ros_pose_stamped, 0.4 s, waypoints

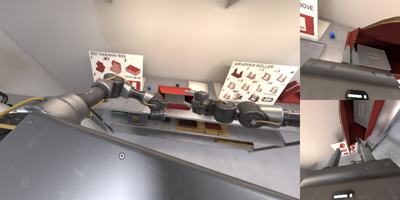R 503 -77 230, 53 67 -52, -56 -18 -81, 60. L 559 86 103, 90 15 -42, 18 -98 2, 3. Base. Head 17 57. Camera 117 20 727, 52 16 -84, 30 -96 0
right_pose: {position: {x: 0.5031, y: -0.0772, z: 0.2303}, orientation: {x: -0.765, y: 0.419, z: -0.083, w: 0.482}}
right_gripper: {position: 0.0596}
left_pose: {position: {x: 0.5593, y: 0.0856, z: 0.1030}, orientation: {x: -0.837, y: -0.082, z: -0.539, w: 0.038}}
left_gripper: {position: 0.0028}
base: {forward: 0.0000, left: 0.0000, turn_left: 0.000}
head: {pan: 0.300, tilt: 0.995}

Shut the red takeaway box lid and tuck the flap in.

right_pose: {position: {x: 0.5050, y: -0.0640, z: 0.2356}, orientation: {x: -0.741, y: 0.443, z: -0.045, w: 0.503}}
left_pose: {position: {x: 0.5596, y: 0.0856, z: 0.1023}, orientation: {x: -0.838, y: -0.083, z: -0.538, w: 0.036}}
left_gripper: {position: 0.0050}
head: {pan: 0.301, tilt: 0.994}
